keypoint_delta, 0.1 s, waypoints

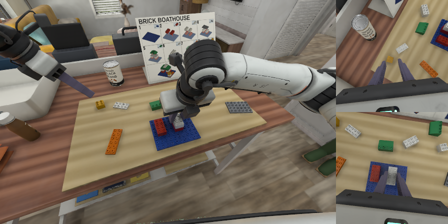R 32 345 280, -11 94 34, 95 0 30, 30. L -300 284 356, 23 92 31, 81 -1 -59, 44. Base. Camera 402, 0 75 66, 100 0 0

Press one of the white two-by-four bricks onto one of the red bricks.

R500501503488502490515502499 L500500500 B499500500
